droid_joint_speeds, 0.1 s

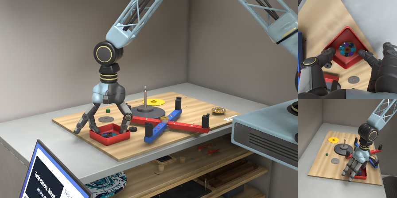R joints -31 38 4 104 -4 37 -12, 608 381 48, 1 2 -100, 64 76 2, 68, tips 0 -48 176, 30 109 169, 0 43 178, -30 108 170. Torso joints 534. Camera -523 1038 559, 77 -57 -29, -59 -81 0

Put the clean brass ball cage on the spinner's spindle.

[0.17, -0.34, 0.08, 0.13, 0.02, 0.15, -0.20, 0.56, 0.000, 0.017, 0.005, 0.000, 0.026, -0.015, 0.000, 0.000, 0.000, 0.000, 0.057, -0.049, 0.000]
